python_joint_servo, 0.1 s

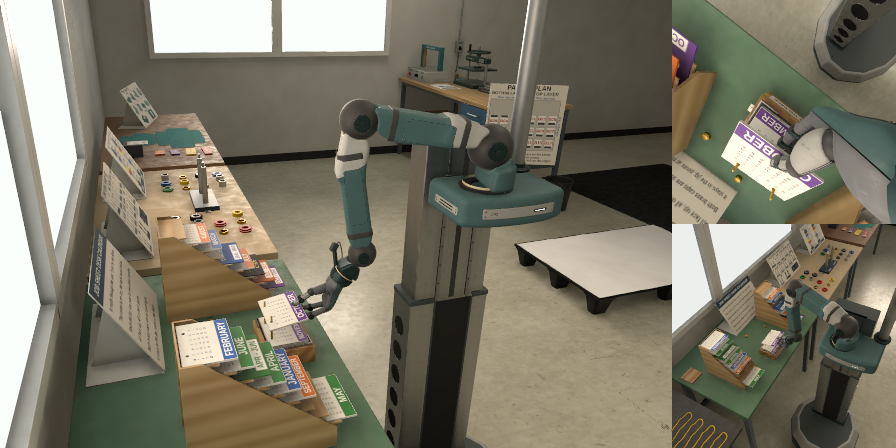R joints 103 72 117 -47 172, -61 -470 949, -14 -95 -26, -5 27 -96, 1, tips 15 39 124, 21 55 126, 4 55 125. Torso joints 918. Base. Camera 1230 -821 1750, -87 31 -38, 32 95 2
arm.servo_j([1.802, 1.262, 2.043, -0.829, 3.008])
arm.gripper.move(0.001)
arm.move_thumb(0.015, 0.039, 0.124)
arm.move_index(0.021, 0.055, 0.126)
arm.move_middle(0.004, 0.055, 0.125)
torso.move(0.918)
base.move(0.000, 0.000, 0.000)

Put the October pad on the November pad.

arm.servo_j([1.801, 1.259, 2.025, -0.763, 3.006])
arm.gripper.move(0.010)
arm.move_thumb(0.015, 0.035, 0.124)
arm.move_index(0.021, 0.060, 0.126)
arm.move_middle(0.004, 0.061, 0.125)
